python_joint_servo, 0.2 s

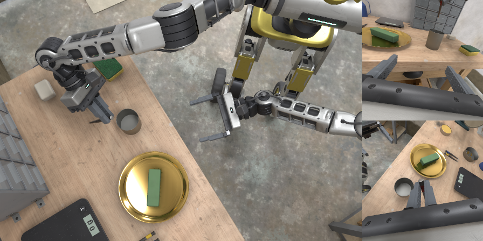R joints 121 22 115 62 83 103 18, 475 -493 184, 42 57 -71, 90 -14 42, 9. L joints 80 -3 -115 95 -26 -40 -65, 396 -252 41, 45 -87 -18, -89 -46 0, 110. Torso joints 386. Camera 622 -261 1016, -22 -4 -98, -23 97 1
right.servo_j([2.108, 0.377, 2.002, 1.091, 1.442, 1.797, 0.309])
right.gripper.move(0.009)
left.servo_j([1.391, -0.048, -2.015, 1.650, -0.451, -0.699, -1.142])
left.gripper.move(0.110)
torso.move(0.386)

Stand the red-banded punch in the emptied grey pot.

right.servo_j([2.159, 0.359, 2.035, 1.256, 1.521, 1.772, 0.420])
right.gripper.move(0.000)
left.servo_j([1.391, -0.048, -2.016, 1.651, -0.450, -0.699, -1.142])
